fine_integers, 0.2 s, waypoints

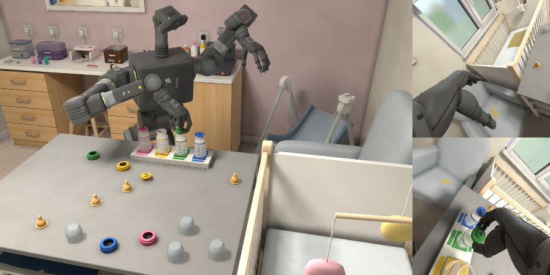R 420 -69 148, 0 0 -100, 74 67 0, 36, tips 15 19 124, 23 71 125, 6 70 125, -9 41 63, -21 40 57. L 401 288 346, 17 4 -98, -96 -20 -17, 96, tips 15 12 123, 21 -106 124, 4 -106 125, -13 -107 122, -28 -104 102. Base. Camera 1711 -570 848, -79 38 -47, 44 90 -2
42011,-6894,14827,12689,28717,41,3608,1537,1932,12433,2345,7078,12514,645,7002,12519,-949,4085,6254,-2115,4003,5653,40088,28836,34609,-23314,18906,-1667,9600,1503,1197,12309,2111,-10564,12424,401,-10618,12530,-1256,-10691,12154,-2816,-10436,10223,0,0,0

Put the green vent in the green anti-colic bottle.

42036,-6937,14440,12691,28721,28,2134,1569,2342,12375,2401,6962,12463,637,6738,12445,-952,4087,6239,-2091,4007,5647,40082,28842,34610,-23315,18905,-1667,9600,1503,1197,12309,2111,-10564,12424,401,-10618,12530,-1256,-10691,12154,-2816,-10436,10223,1,9,1
